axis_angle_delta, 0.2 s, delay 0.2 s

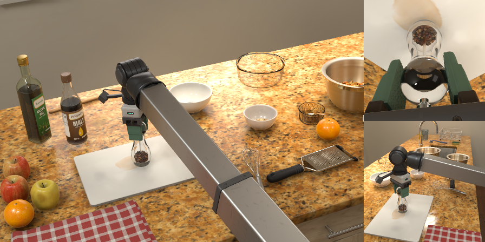R 1031 221 120, 0 0 -100, 84 -54 0, 46. Camera -237 527 934, 81 -28 -52, -36 -93 -5

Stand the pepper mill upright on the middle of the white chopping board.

position: 0.0 0.0 -0.2; gripper: 7.0
